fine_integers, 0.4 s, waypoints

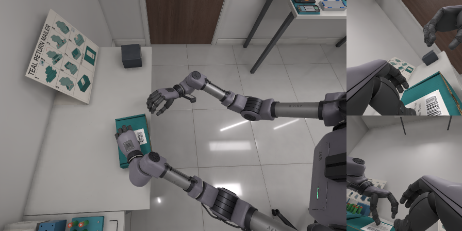R 687 -56 946, 29 85 -44, 44 29 85, 33, tips 15 23 124, 23 70 125, 5 70 125, -13 71 121, -33 71 110. L 754 76 905, 44 -36 -82, -63 52 -57, 41, tips 13 -14 125, 22 -69 125, 5 -69 125, -13 -70 121, -33 -70 109. Base. Camera 500 231 1667, 13 -38 -91, -92 -39 3
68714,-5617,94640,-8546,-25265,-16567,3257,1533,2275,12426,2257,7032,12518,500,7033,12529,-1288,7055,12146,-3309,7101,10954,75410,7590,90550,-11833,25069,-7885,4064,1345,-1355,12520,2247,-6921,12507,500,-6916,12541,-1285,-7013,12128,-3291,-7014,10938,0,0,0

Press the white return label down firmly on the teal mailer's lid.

68716,-5569,94609,-8553,-25264,-16574,3272,1499,2259,12425,2230,7060,12536,500,7039,12526,-1301,7072,12151,-3264,7127,10954,75233,7465,88451,-11823,25067,-7902,3014,1476,-2367,12463,2255,-6921,12552,500,-6928,12582,-1311,-7007,12132,-3308,-6996,10937,15,-4,-2
